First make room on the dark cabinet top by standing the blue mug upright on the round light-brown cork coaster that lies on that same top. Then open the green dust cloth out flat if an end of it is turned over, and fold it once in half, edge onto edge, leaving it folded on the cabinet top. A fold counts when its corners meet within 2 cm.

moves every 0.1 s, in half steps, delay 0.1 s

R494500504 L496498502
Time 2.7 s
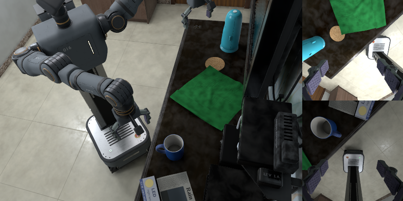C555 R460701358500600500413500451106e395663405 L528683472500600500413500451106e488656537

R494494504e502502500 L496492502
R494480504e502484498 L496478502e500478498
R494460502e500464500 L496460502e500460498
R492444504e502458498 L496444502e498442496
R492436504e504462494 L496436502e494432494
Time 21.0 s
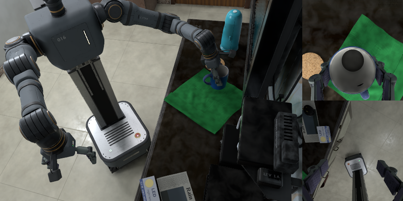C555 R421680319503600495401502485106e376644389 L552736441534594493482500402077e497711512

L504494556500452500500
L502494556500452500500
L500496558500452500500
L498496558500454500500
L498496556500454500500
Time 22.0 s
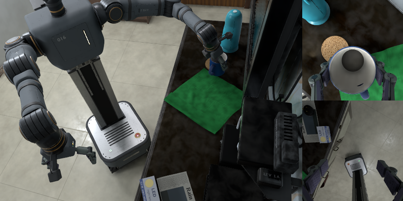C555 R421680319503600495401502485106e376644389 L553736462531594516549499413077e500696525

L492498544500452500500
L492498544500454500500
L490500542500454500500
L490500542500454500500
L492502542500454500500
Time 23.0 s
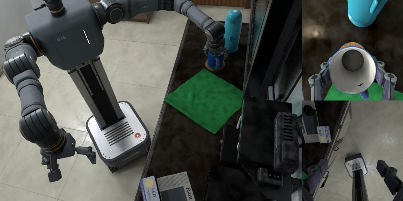C555 R421680319503600495401502485106e376644389 L553740478513594532592500462077e500689528

hold
hold
hold
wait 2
L492494506
hold
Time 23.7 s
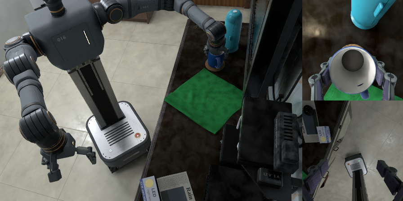C555 R421680319503600495401502485106e376644389 L553741479512594532594500465077e500689528

hold
L492494504
hold
hold
hold
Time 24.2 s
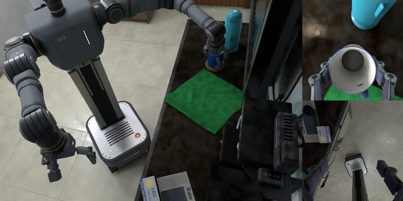C555 R421680319503600495401502485106e376644389 L553740479512594532594500465077e501687529

L494498504
L494502506
L496506506
L496508506
L494510506
L494510504
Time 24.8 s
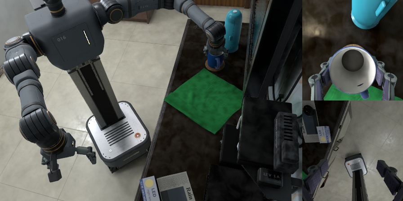C555 R421680319503600495401502485106e376644389 L553742479512594532594500465077e500688529

L494494504
hold
hold
hold
hold
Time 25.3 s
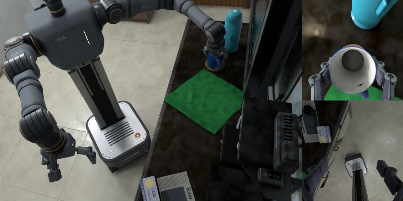C555 R421680319503600495401502485106e376644389 L553742479512594532594500465077e500688529

hold
L494496504500500500530
hold
hold
hold
hold
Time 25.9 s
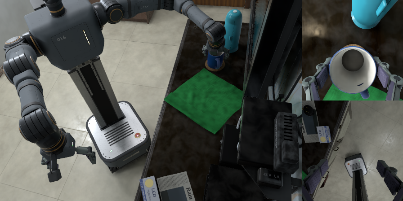C555 R420680319503600495401502485106e376644389 L553742479512594532594500465094e500688529

hold
hold
L490486492494504502500
L484468474488512504500
L476448452482520508500
